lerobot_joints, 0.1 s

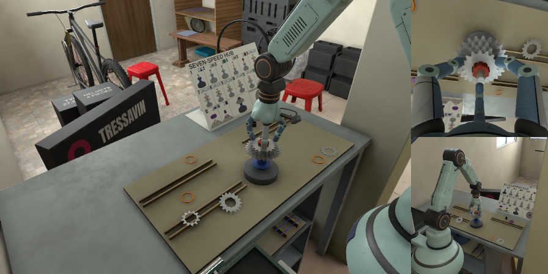R joints 0 23 117 0 34 -70, 432 1 969, 1 0 -100, 35 94 1, 65, tips 0 -41 147, 35 20 146, -35 20 147. Torso joints 319. Base. Camera -4 570 1490, 65 -50 -58, -63 -77 -4
{"j1.pos": 0.0, "j2.pos": 23.3, "j3.pos": 117.3, "j4.pos": 0.4, "j5.pos": 34.4, "j6.pos": -69.6, "grip.pos": 46, "thumb_x.pos": 0.0, "thumb_y.pos": -40.9, "thumb_z.pos": 146.6, "index_x.pos": 35.1, "index_y.pos": 20.3, "index_z.pos": 146.4, "middle_x.pos": -34.6, "middle_y.pos": 20.0, "middle_z.pos": 146.7, "t1.pos": 318.8, "forward.pos": 0.0, "left.pos": 0.0, "turn_left.pos": 0.0}

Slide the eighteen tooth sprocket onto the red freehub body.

{"j1.pos": 0.0, "j2.pos": 23.3, "j3.pos": 117.3, "j4.pos": 0.4, "j5.pos": 34.4, "j6.pos": -69.6, "grip.pos": 48, "thumb_x.pos": 0.0, "thumb_y.pos": -42.4, "thumb_z.pos": 146.5, "index_x.pos": 36.3, "index_y.pos": 21.4, "index_z.pos": 146.4, "middle_x.pos": -36.8, "middle_y.pos": 20.9, "middle_z.pos": 146.9, "t1.pos": 318.8, "forward.pos": 0.0, "left.pos": 0.0, "turn_left.pos": 0.0}
